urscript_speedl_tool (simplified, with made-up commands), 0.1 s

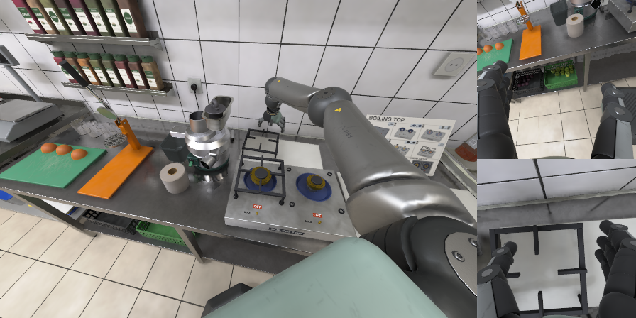R 190 518 785, 14 88 45, 97 -4 -24, 115, tips 0 -67 145, 23 66 147, 0 65 147, -23 66 147. L -527 313 -65, 13 51 85, 90 30 -32, 126, tips 0 76 145, 23 -74 147, 0 -74 147, -23 -74 147. Base. Head -24 45. Camera 1473, 0 71 71, 100 0 0

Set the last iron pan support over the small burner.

right: speedl(in_tool([-0.061, 0.001, 0.092, -0.12, 0.01, 0.02]), a=5)
right: rq_move(23)
right: set_thumb([0.000, 0.000, 0.000])
right: set_index([0.000, 0.000, 0.000])
right: set_middle([0.000, 0.000, 0.000])
right: set_ring([0.000, 0.000, 0.000])
left: speedl(in_tool([0.002, 0.003, -0.002, 0.00, 0.00, 0.00]), a=5)
left: rq_move(0)
left: set_thumb([0.000, 0.000, 0.000])
left: set_index([0.000, 0.000, 0.000])
left: set_middle([0.000, 0.000, 0.000])
left: set_ring([0.000, 0.000, 0.000])
set_base([0.000, 0.000, 0.00])
set_head([0.00, 0.00])
